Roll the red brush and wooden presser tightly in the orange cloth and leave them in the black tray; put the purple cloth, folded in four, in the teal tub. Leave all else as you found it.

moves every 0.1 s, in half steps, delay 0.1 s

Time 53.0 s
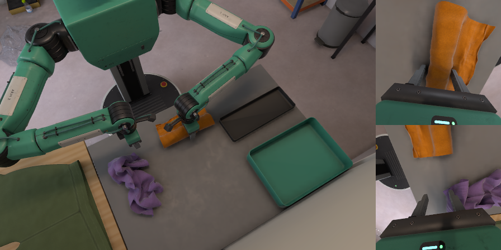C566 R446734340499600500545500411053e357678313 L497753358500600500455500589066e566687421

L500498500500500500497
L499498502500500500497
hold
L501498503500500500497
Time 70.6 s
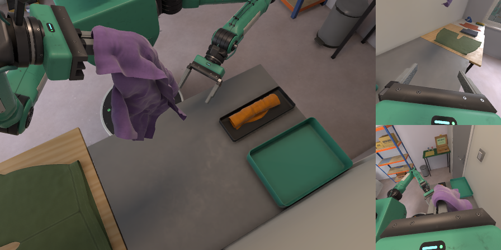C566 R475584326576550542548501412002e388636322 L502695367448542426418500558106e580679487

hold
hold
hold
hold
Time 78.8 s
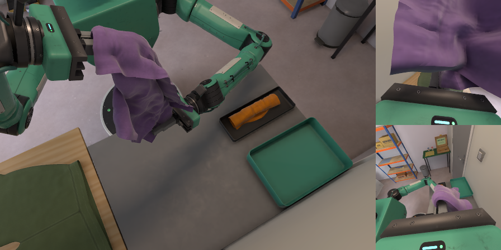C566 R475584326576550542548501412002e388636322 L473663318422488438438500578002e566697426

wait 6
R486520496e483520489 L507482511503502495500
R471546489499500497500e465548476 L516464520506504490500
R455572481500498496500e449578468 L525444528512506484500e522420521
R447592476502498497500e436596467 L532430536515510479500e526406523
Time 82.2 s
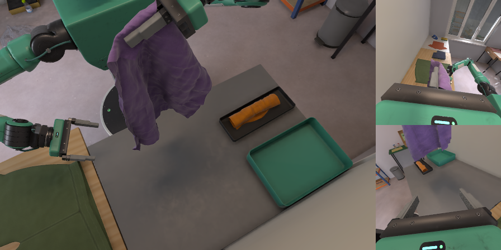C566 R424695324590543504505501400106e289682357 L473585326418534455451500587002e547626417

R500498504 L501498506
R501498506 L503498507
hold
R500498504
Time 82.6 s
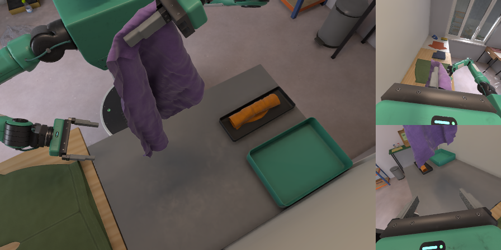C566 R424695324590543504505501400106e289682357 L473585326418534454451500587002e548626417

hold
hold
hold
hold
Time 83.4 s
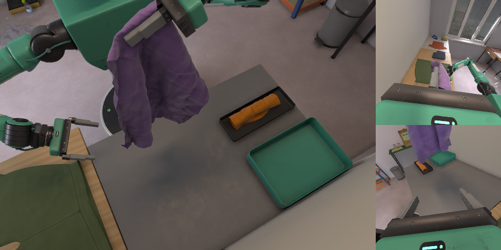C566 R424695324590543505505501400106e289681357 L473585326418534454451500587002e548626417

hold
hold
hold
hold
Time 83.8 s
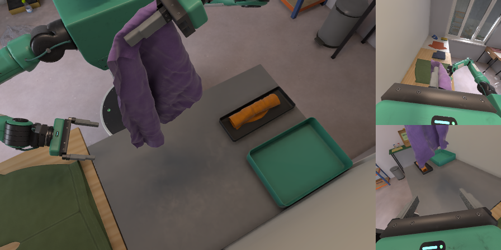C566 R424695324590543505505501400106e289681357 L473585326418534454451500587002e548626417

hold
hold
hold
hold
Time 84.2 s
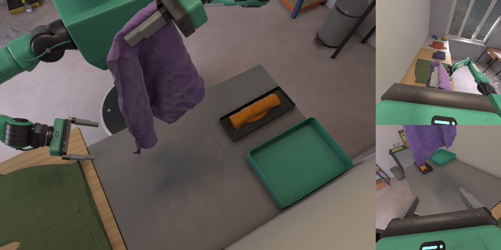C566 R424695324590543505505501400106e289681357 L473585326418534454451500587002e548626417

hold
hold
hold
hold
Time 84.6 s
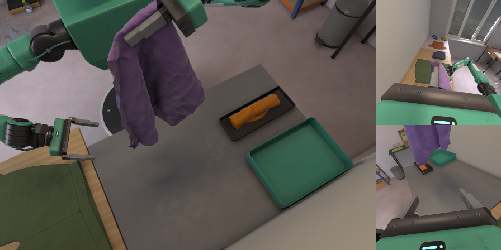C566 R424695324590543505505501400106e289681357 L473585326418534454451500587002e548626417

hold
hold
hold
hold
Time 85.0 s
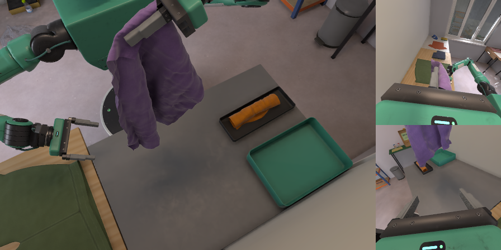C566 R424695324590543505505501400106e289681357 L473585326418534454451500587002e548626417

hold
hold
hold
hold
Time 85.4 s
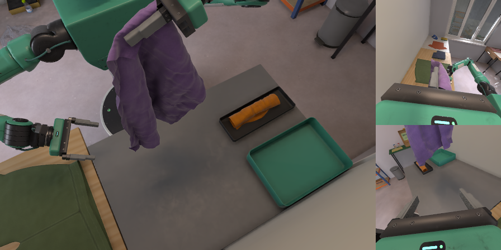C566 R424695324590543505505501400106e289681357 L473585326418534454451500587002e548626417

hold
hold
hold
hold
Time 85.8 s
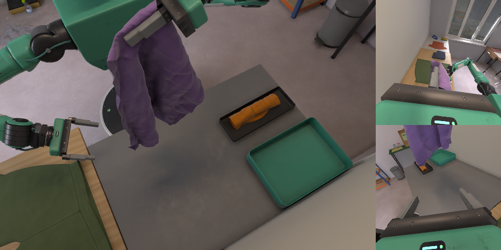C566 R424695324590543505505501400106e289681357 L473585326418534454451500587002e548626417

hold
hold
hold
hold
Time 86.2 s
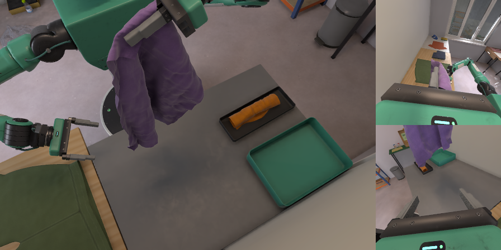C566 R424695324590543505505501400106e289681357 L473585326418534454451500587002e548626417

hold
hold
R511504505500494496500
R528510508503484488500
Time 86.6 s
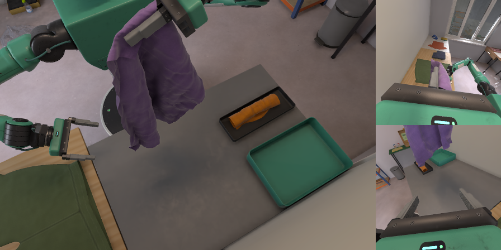C566 R424695324590543505505501400106e289684356 L473585327418534454451500587002e548626417

R550518507507472478500 L501498503500502500500
R567526509509464470500
R577528513510460466500
R574526513509460468500
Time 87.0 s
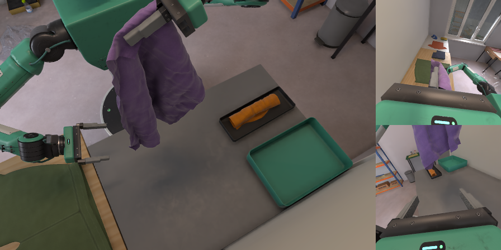C566 R436700325593524528528503404106e308717348 L473585326418535455452500588002e547626417

R558520513506470475500e595588480
R536510511503482483500 L501498506
R516504505503492492500
R505500503
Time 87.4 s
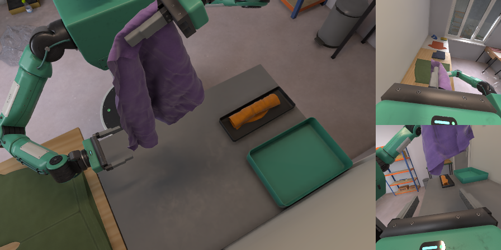C566 R447704327588507548548500412106e322730345 L474585326418534455452500588002e547626417

hold
hold
hold
hold
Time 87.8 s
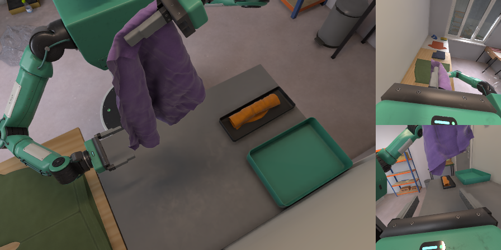C566 R447704327588507548548501412106e322730345 L474585326418534455452500588002e547626417

R500498500
hold
hold
hold
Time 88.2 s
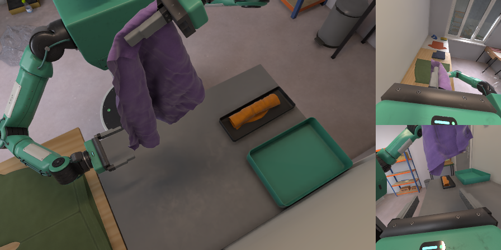C566 R447704327588507548548501412106e322730345 L474585326418534455452500588002e547626417

hold
hold
hold
hold
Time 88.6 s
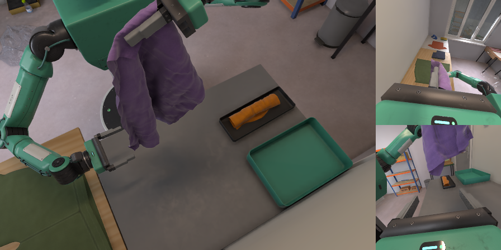C566 R447704327588507548548501412106e322730345 L474585326418534455452500588002e547626417

R514500508498500499460
R528500515500502496460
R550502526504506493460
R568506535505508492480
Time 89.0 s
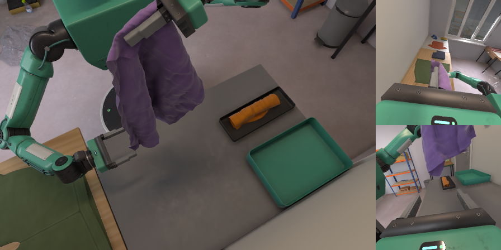C566 R452705329588505546547500411071e326734345 L474585326418534455452500588002e547626417

R578506542505510489500e550536503
R579506543505510489500e553536502
R500502500500500500500
hold
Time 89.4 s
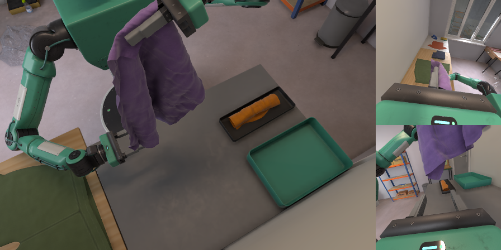C566 R458706332590502544544501410062e329736346 L474585327418534455452500588002e547626417

hold
hold
hold
Re500496496
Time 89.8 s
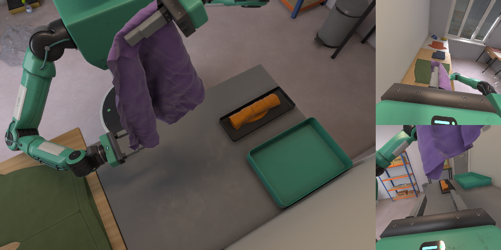C566 R458706332590502544544500410062e330736346 L474585327418534455452500588002e547626417

Re495488492
Re492482490
hold
R498498503
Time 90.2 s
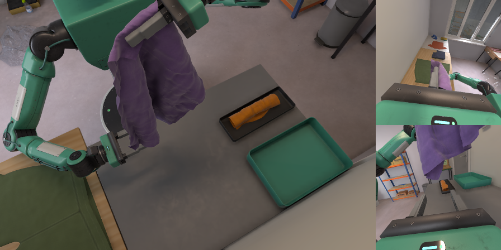C566 R459706332590501544544501410062e328734344 L474585326418534455452499588002e547626417

R499498502
hold
hold
hold
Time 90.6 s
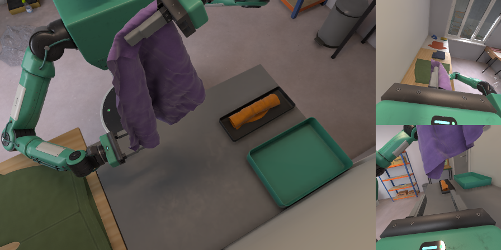C566 R459706332590501544544501410062e328734344 L474585326418534455452500588002e547626417

hold
hold
hold
hold
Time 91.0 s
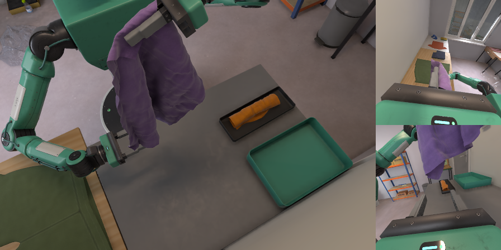C566 R458706332590501544544501410062e328734344 L474585326418534455452500588002e547626417

hold
hold
Re497490493
Re486466482
Re476446473
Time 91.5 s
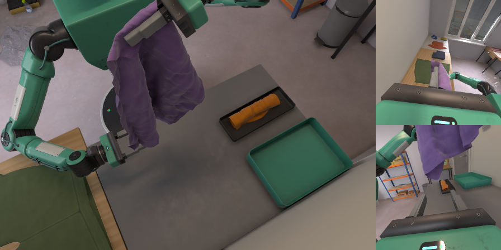C566 R459706332590501544544500410062e328733344 L474585326418534455452500588002e547626417

Re476440473
Re481442474
Re484444476
Re488446478
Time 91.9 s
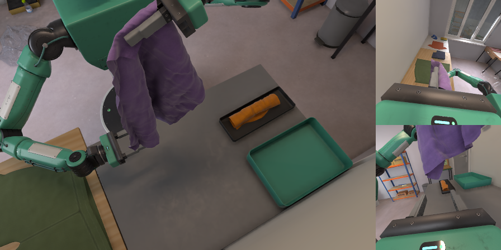C566 R459706332590501544544500410062e322720338 L474585326418534455452500588002e548626417

Re491450480
R499498502e493458484
Re498478492
hold
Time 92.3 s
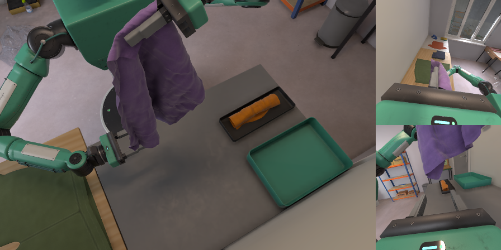C566 R458706332590502544544500410062e319708334 L474585326418534455452500588002e548626417

hold
hold
R520498513
R542500524499500502500e538528488
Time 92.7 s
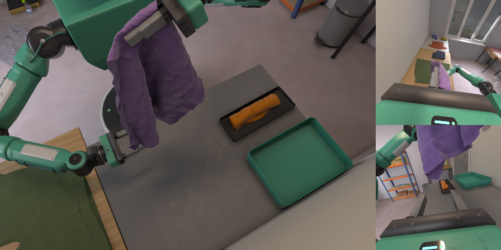C566 R460706333590502544544501410062e321709333 L473585326418534455452500588002e548626417

R560502533498500503500e554540485
R571502537497500505500e564528477
R573498538497500505500e566508470
R568492538498500503500e564494469
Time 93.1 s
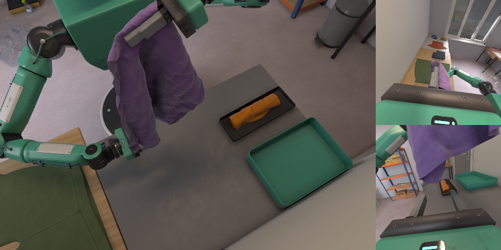C566 R475706340589505545545500411062e334714329 L474585326418534455452500588002e547626417

R554480531498500503500
R538468522
R524466515
R514470508
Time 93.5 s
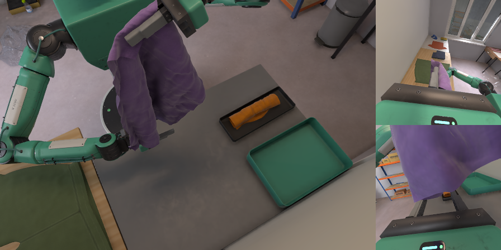C566 R484702345589507545545500411062e341711324 L474585326418534455452500588002e548626417

R507482504
hold
R499498502
R499498502500500500460
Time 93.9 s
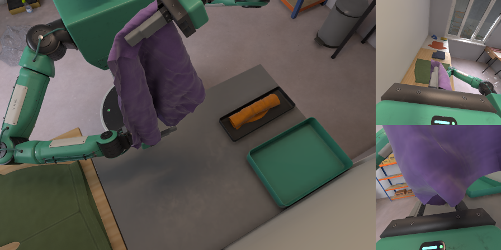C566 R485699346589507545545500411062e344709322 L474585326418534455452500588002e548626417

R498498503500500500460
R499498502500500500460
R499498502500500500490
R501500503500500500490
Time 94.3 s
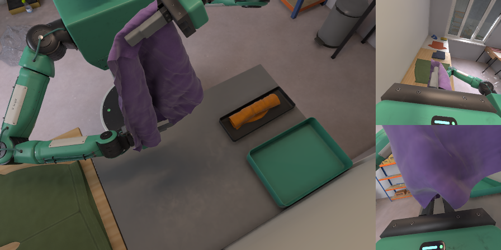C566 R485699346589507545545500411029e343709322 L474585326418534455452500588002e548626417

R501500503500500500490
R501498503500500500482
hold
hold
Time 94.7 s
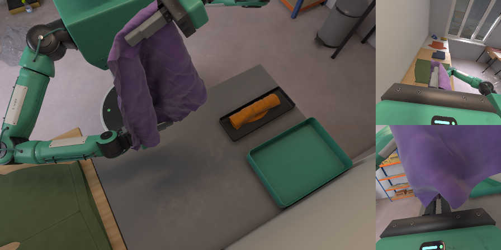C566 R485699346589507545545501411012e344709323 L474585326418534455452500588002e548626417

hold
hold
hold
hold
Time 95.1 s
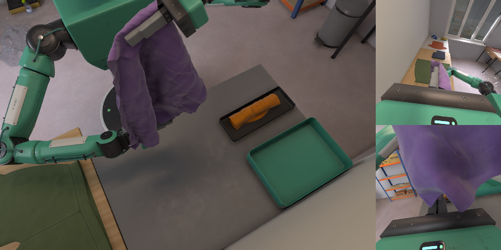C566 R485699346589507545545501411001e344709322 L474585326418534455452500588002e548626417

hold
hold
hold
R473494495496500507500 L510518522502500497500
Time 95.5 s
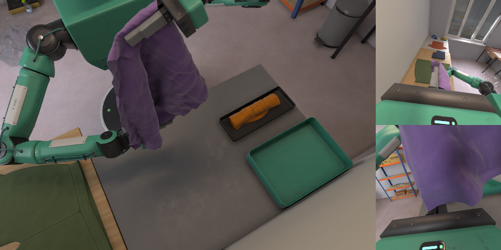C566 R485699346589507545545501411001e344709322 L474585326418534455452500588002e548626417

R444488488492500514500e448448500 L522542544504500493500
R420484485489498521500e426426505 L537562566506500490500
R404480480489498526500 L544574577508502486500
R394478476486498529500 L545580583508502484500e557534567
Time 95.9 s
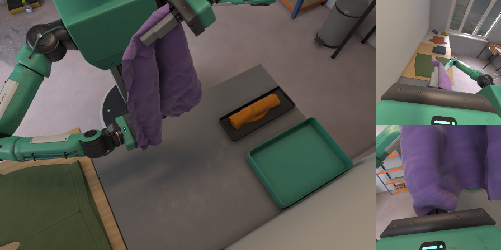C566 R471696342588520544545500411001e333698323 L480596337420541456451499587002e556630424

R393480475486498529500 L543582581509502482500e553534571
R391480474486498529500 L545582583511502483500e548538570
R391480474486496529500 L545584583510502485500e543538571
R393480475486496529500 L545582583510502485500
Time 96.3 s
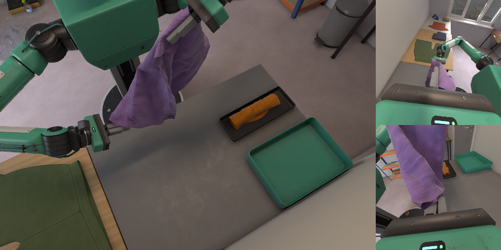C566 R447692336580543541545501411001e314684331 L490614354426553459451500587002e568638440

R393478478487498528500 L545582583510502485500
R400478487490498527500 L537584580511502486500
R407476501493496526500 L527588581515502488500e523536573
R420474518498496522500 L516590581516502489500e516530572
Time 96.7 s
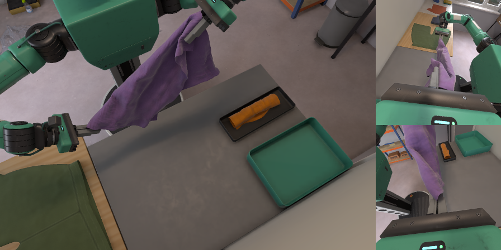C566 R424688332569562538546503411001e302678341 L499633372432563464452498588002e576648457

R430472536503498521500 L504592580517502492500
R435470544506498520500 L498594579520502494500
R436470545506496520500 L498596579519502496500
R436470545506496520500 L498596579519502496500e502534568
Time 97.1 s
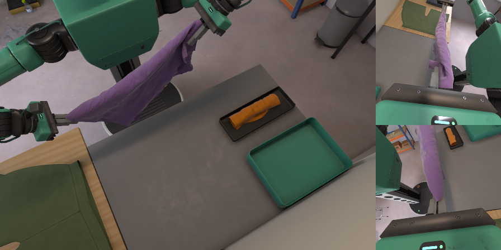C566 R408682340558571540546512412001e295674348 L500654390435571473452489587002e579656473

R438476546507498519500 L498594579520504494500
R442498547507498519500 L494596574520504494500
R454528544507496519500 L490602562519502496500
R472564530505496515500 L492606540515502495500
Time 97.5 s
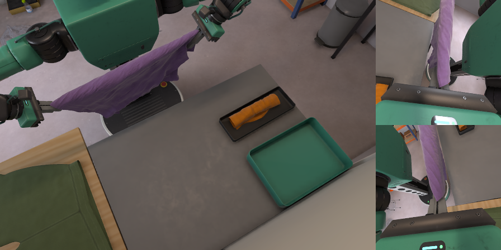C566 R394681350545577544545523414001e288673357 L498680408438577487453477585002e579666490

R491592511501498510500 L498606515508502495500
R509600482494500501500 L512602481497502493500e501520503
R523596456489500495500 L526594455491500492500e503516488
R535584432485500493500 L540584433486500492500e505518473
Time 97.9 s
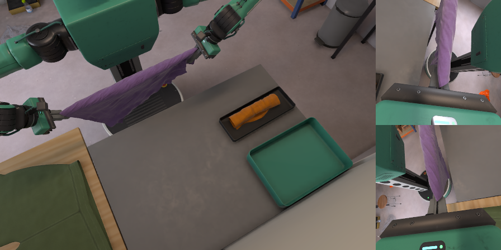C566 R396703347543580542545522413001e287674359 L501703405441580488453479586002e579671492

R544574419484500492500 L547574418485500490500
R548568412482500491500 L551568411483498489500
R550564409482502491500e540516447 L552564410483498489500
R550558409485502493500 L553558408484500492500
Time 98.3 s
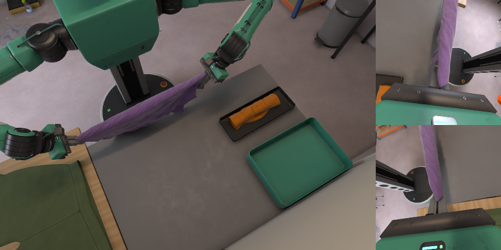C566 R406719328548581533546509412001e295678348 L511719386447582478452492587002e581676482

R551552407487502494500 L552552405487500494500e504514441
R554544406490500496500 L552542403492498495500
R555534405495500497500 L552532403
R557528406e574520442 L550528401
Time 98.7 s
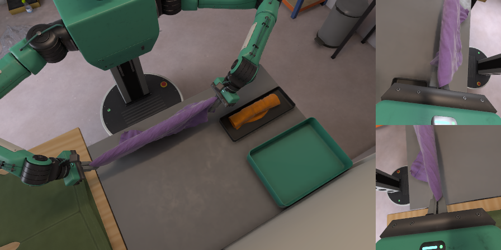C566 R416729310550582529547503412001e304683339 L521729367449582474452498588002e581679472

R557528406e580518444 L550526401
R556526407e585520447 L550526401
R554524411e586522453 L548524405
R548518424e574516464 L541518419
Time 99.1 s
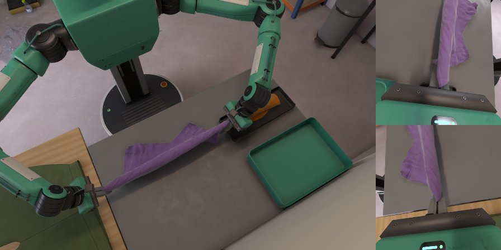C566 R430737286550582529547503412001e325688325 L533737343449582474452498588002e578683450

R535512444 L530512441
R519502469 L516502467
hold
hold
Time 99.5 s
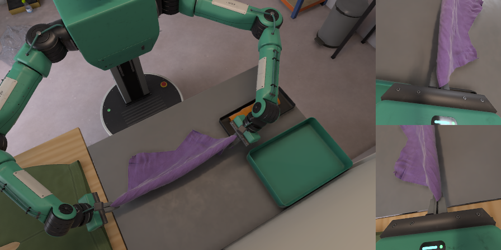C566 R435739278550582528546502411001e333690321 L537740335449582474452498588002e576685443

R501496503 L502496501498500499500
hold
hold
hold
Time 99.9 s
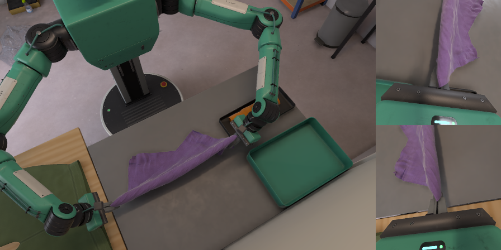C566 R435739279551582528546502411001e333690321 L537739335450582473452499587002e576685443

L498498499
L499498497
hold
hold
hold
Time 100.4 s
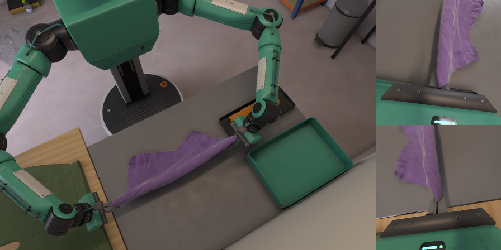C566 R435739279551582528546502411001e333690321 L537739334450582473452499587002e576685442

hold
L499500502500500500540
L497504501500500500540
L494510501500500500539
L494510501
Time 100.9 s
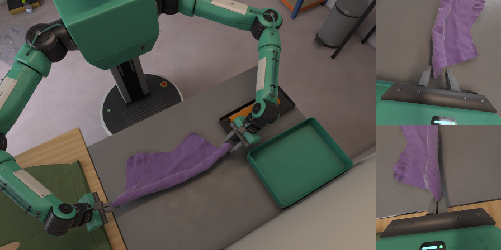C566 R435739279551582528546502411001e333690321 L537741334450582473451499587054e575686442

L498504503
L504492509
L512464519
L514438530
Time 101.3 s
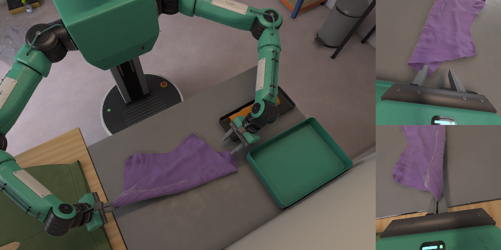C566 R435739279551582528546502411001e333690321 L537740335450582473452499587054e576686442

L496430540500498500500e512470534
L470440545501494498500e510470532
Re507500497 L450468539508482495500e508472521
L440496531516468493500
